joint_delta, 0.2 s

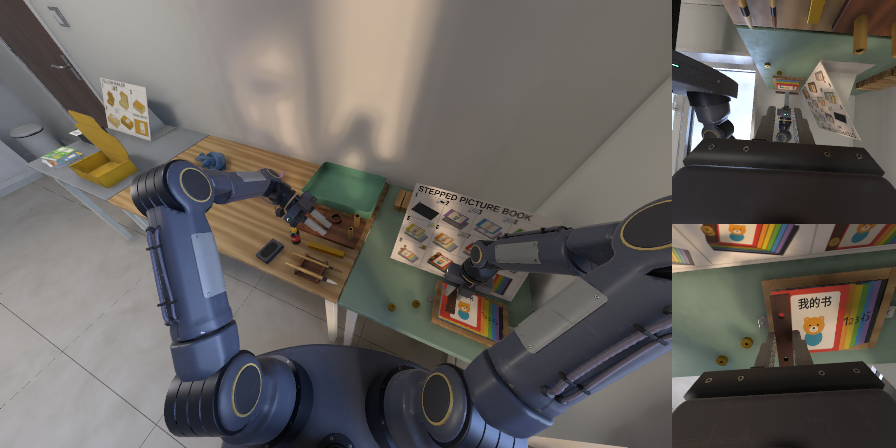R joints 15 24 -9 120 -29 31 21, 355 -338 847, 0 0 -100, -34 -94 0, 23. L joints 5 49 1 78 33 81 53, 494 73 965, -32 -80 -50, 93 -38 0, 24. Torso joints 509. Base. Head 4 50. Camera 49 5 1518, 64 5 -77, 7 -100 0

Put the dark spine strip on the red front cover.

R499520491502490477510477 L500499500501500500500500 B500500500
